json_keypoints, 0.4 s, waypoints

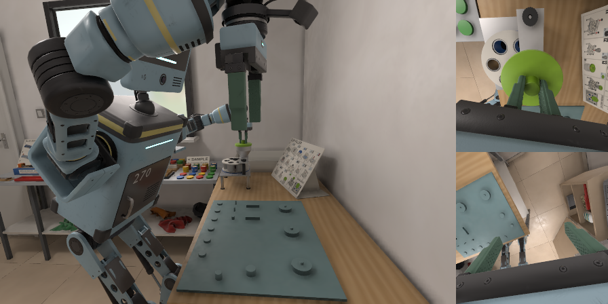R 569 -348 493, 0 0 -100, 0 -100 0, 110. L 317 680 275, 0 0 -100, 100 -6 0, 24. Base. Camera 644 -705 517, -29 93 -21, 96 29 -4
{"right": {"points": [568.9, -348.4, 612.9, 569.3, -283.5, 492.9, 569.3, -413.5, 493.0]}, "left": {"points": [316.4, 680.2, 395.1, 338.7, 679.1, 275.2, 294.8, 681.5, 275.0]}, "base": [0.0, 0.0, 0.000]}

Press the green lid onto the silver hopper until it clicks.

{"right": {"points": [568.9, -348.5, 613.7, 569.0, -283.4, 493.8, 569.0, -413.4, 493.7]}, "left": {"points": [315.4, 679.8, 400.0, 332.3, 679.2, 280.1, 298.5, 681.1, 280.0]}, "base": [-0.3, 0.4, 0.000]}
